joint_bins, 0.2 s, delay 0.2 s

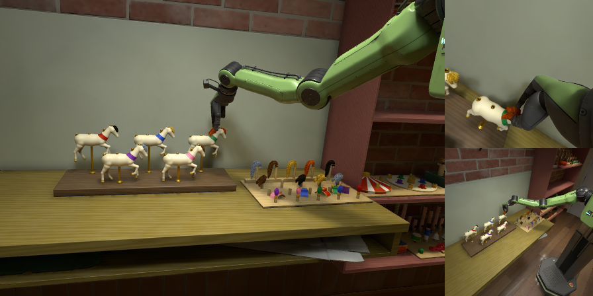R joints 42 38 52 -70 48, 590 -595 203, 5 -4 -100, 39 -92 5, 9, tips 14 28 124, 16 60 126, 7 44 69, -10 41 61. Torso joints 811. Base. Camera 365 532 412, 16 -96 -25, -98 -18 7

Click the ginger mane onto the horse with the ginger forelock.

129 128 126 129 128 0 127 128 128 128 128 128 128 128 128 128 128 128 128 128 128 128
